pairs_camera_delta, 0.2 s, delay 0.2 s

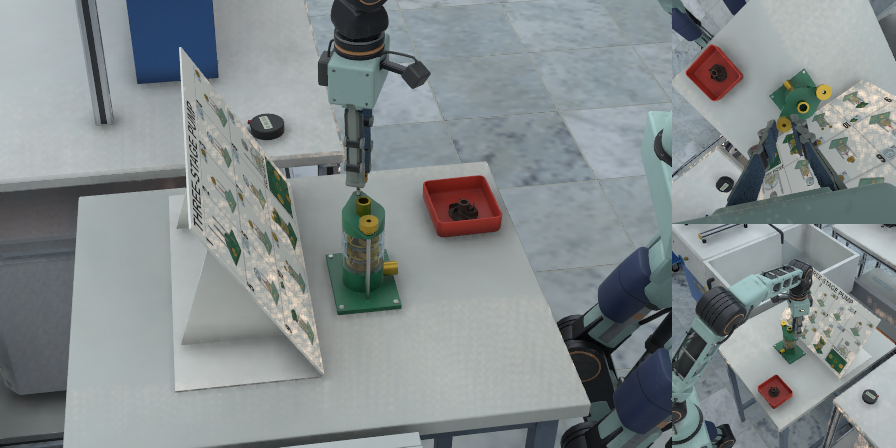R 31 -80 1522, 1 78 63, -24 61 -76, 24. Base. Camera 1059, 0 -78 -62

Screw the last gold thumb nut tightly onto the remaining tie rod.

position x=+0 y=+10 z=+8 rotation rx=+0.0 ry=+0.6 rz=+0.5 grip=-11 | base forward=+0 left=+0 turn_left=+0.0
